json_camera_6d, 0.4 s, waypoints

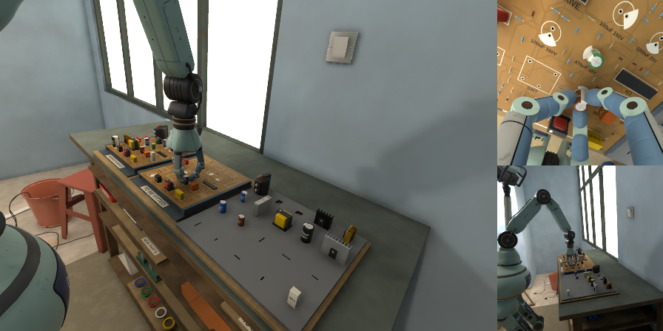R -185 33 694, -9 91 40, 74 33 -59, 12, tips 0 -14 146, 13 7 146, -12 7 147. Base. Camera 1197, 9 -90 -42
{"arm": {"position": [-0.185, 0.033, 0.694], "rotation": [0.669, -0.245, 0.702, 0.737, 0.334, -0.587], "gripper": 0.012, "thumb": [0.000, -0.014, 0.146], "index": [0.013, 0.007, 0.146], "middle": [-0.012, 0.007, 0.147]}, "base": [0.000, 0.000, 0.000]}

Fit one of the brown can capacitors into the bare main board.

{"arm": {"position": [-0.185, 0.034, 0.694], "rotation": [0.669, -0.244, 0.702, 0.737, 0.334, -0.587], "gripper": 0.027, "thumb": [0.000, -0.023, 0.147], "index": [0.022, 0.012, 0.147], "middle": [-0.021, 0.012, 0.147]}, "base": [-0.001, 0.000, 0.000]}
